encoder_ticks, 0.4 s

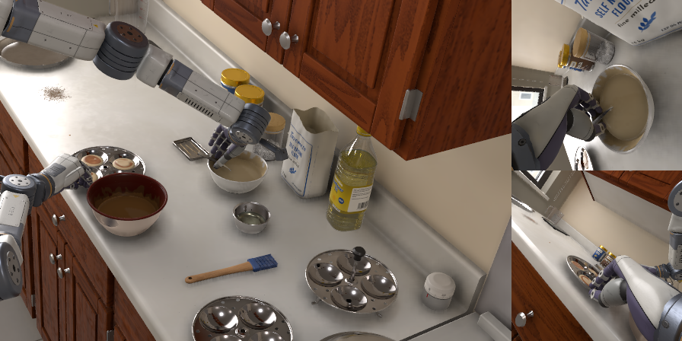R joints 18 -4 -93 79 -61 -35 86, 283 306 28, 37 53 -77, 44 62 64, 0, tips 15 38 125, 20 51 126, 4 51 124, -13 49 122, -28 49 109. L joints 68 17 -94 32 49 -92 84, 626 362 64, -45 15 -88, -35 -94 1, 20, tips 15 -29 125, 21 -64 126, 4 -64 125, -12 -64 121, -28 -66 109. Torso joints 906. Base. Camera 393 -1184 1073, 17 82 -55, 98 -12 12
2250,2008,992,2946,1355,1645,3022,0,15,38,125,20,51,126,4,51,124,-13,49,122,-28,49,109,2822,2238,983,2410,2605,1003,3000,20,15,-29,125,21,-64,126,4,-64,125,-12,-64,121,-28,-66,109,906,0,0,2048

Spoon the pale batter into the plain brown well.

2250,2008,992,2946,1355,1646,3023,0,15,51,120,20,46,124,4,50,123,-12,46,121,-28,49,109,2819,2238,983,2410,2604,1006,3002,20,15,-29,125,21,-64,126,4,-64,126,-12,-65,121,-28,-67,109,906,0,0,2048
